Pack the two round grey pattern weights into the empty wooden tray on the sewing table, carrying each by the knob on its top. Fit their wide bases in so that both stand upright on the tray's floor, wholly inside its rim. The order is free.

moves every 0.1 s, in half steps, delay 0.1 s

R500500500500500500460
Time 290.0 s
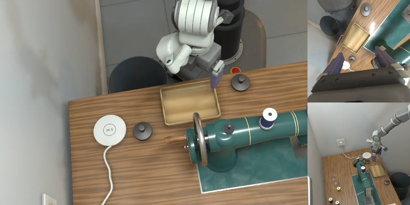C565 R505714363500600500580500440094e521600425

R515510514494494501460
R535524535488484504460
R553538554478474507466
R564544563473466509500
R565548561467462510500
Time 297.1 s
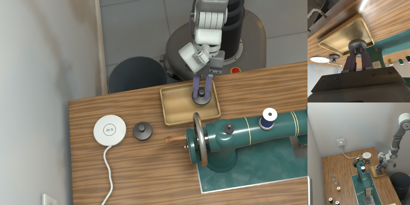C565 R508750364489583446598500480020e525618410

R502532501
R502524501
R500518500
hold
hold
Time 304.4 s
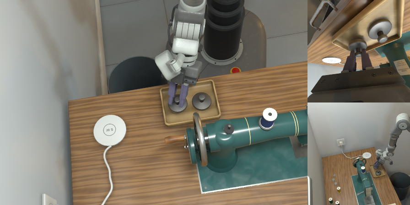C565 R491754361482583447595500468020e515623408

R500512500
hold
hold
hold
R502500501500500500532
hold
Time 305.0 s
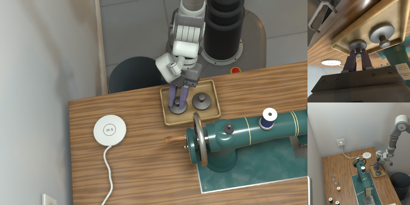C565 R491757361482583447595500468020e515626407

hold
hold
R499500502
hold
R501490506
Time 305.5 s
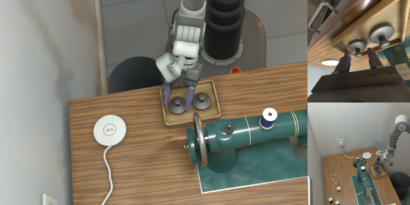C565 R491757361482583447595500468052e515626407

R506470516
R511444531
R515418543
R517402551
R518392557
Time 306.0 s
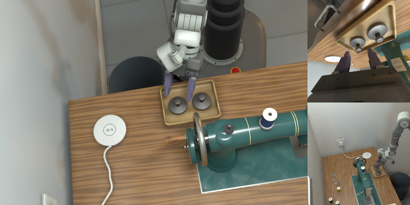C565 R492748366482583447595500468052e516619411

R517398554
R516410549
R513434535
R507462522
R503482509
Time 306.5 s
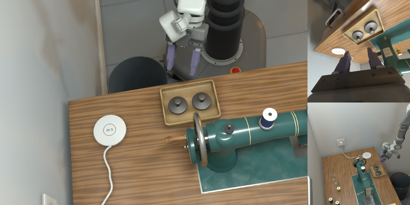C565 R495731375482583447595500468052e519601424

hold
R500498500
hold
hold
hold
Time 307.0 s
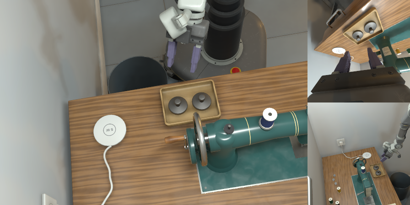C565 R496729376482583447595500468052e520599426

hold
hold
hold
hold
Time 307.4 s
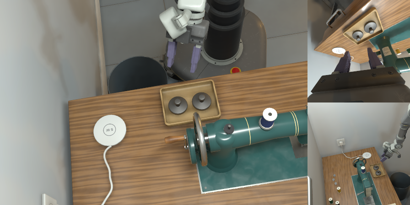C565 R496729376482583447595500468052e519599426

hold
hold
hold
hold
hold
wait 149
done
